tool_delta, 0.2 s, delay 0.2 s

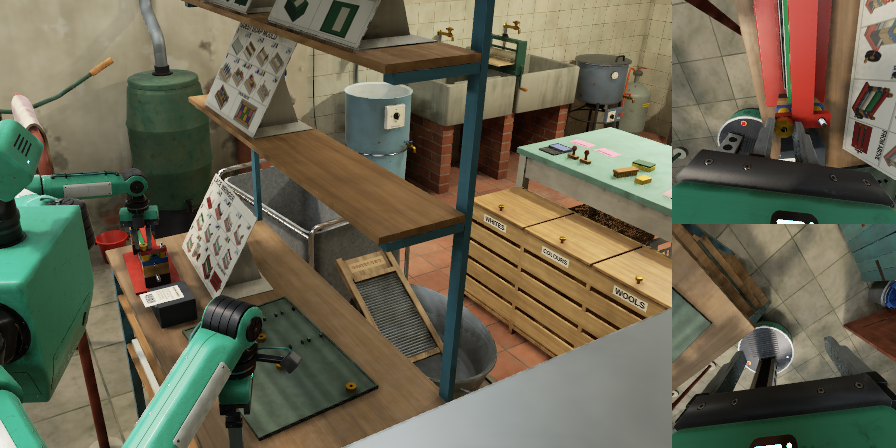R -158 771 811, 0 100 0, 5 0 -100, 110. L -600 930 1758, 0 100 0, 98 0 19, 26. Base. Camera 1957, 0 44 90, 100 0 0

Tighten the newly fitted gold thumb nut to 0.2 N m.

R500500500 L501500501500500597474 B500500500
